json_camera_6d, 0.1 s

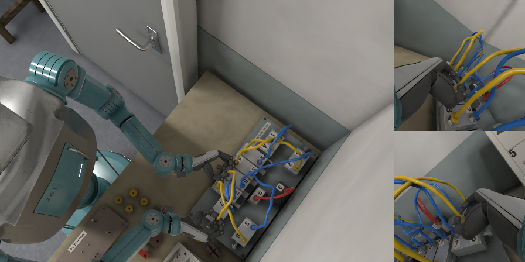R 79 274 1279, 81 -47 34, 56 80 -22, 0, tips 18 34 106, 19 53 108, 7 43 74. L 113 141 1316, 79 60 11, -57 79 -20, 0, tips 18 -36 105, 19 -54 108, 7 -43 72. Base. Camera 1406, -1 -26 -97
{"right": {"position": [0.079, 0.274, 1.279], "rotation": [0.169, -0.368, -0.914, 0.556, 0.801, -0.220], "gripper": 0.000, "thumb": [0.018, 0.034, 0.106], "index": [0.019, 0.053, 0.108], "middle": [0.007, 0.043, 0.074]}, "left": {"position": [0.113, 0.141, 1.316], "rotation": [0.209, -0.100, -0.973, -0.572, 0.795, -0.205], "gripper": 0.000, "thumb": [0.018, -0.036, 0.105], "index": [0.019, -0.054, 0.108], "middle": [0.007, -0.043, 0.072]}, "base": [0.000, 0.000, 0.000]}

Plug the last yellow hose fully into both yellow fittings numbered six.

{"right": {"position": [0.079, 0.274, 1.280], "rotation": [0.169, -0.368, -0.914, 0.556, 0.801, -0.220], "gripper": 0.000, "thumb": [0.019, 0.051, 0.098], "index": [0.021, 0.039, 0.099], "middle": [0.007, 0.043, 0.071]}, "left": {"position": [0.113, 0.142, 1.317], "rotation": [0.209, -0.100, -0.973, -0.571, 0.795, -0.205], "gripper": 0.000, "thumb": [0.019, -0.050, 0.098], "index": [0.022, -0.041, 0.099], "middle": [0.007, -0.043, 0.069]}, "base": [0.000, 0.000, 0.000]}
